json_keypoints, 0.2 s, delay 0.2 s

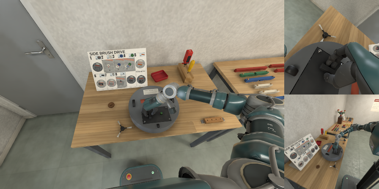R 421 -101 872, -4 0 -100, 3 100 0, 19, tips 15 28 124, 24 62 126, 6 62 125, -10 42 56, -22 41 51. Base. Camera 126 -15 1492, 58 -8 -81, -14 -99 0
{"arm": {"points": [425.4, -101.9, 991.9, 420.5, -120.7, 871.9, 421.8, -82.2, 872.0], "thumb": [15.3, 28.5, 124.4], "index": [23.5, 61.8, 125.9], "middle": [6.4, 62.2, 125.3], "ring": [-9.9, 42.4, 56.4], "little": [-21.7, 41.5, 51.3]}, "base": [0.0, 0.0, 0.000]}

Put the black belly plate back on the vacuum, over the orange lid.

{"arm": {"points": [424.5, -101.5, 995.2, 419.4, -126.4, 875.3, 421.1, -75.7, 875.4], "thumb": [15.3, 25.5, 124.4], "index": [23.6, 69.8, 125.4], "middle": [6.4, 72.2, 125.3], "ring": [-9.9, 40.4, 63.4], "little": [-20.7, 39.5, 57.3]}}
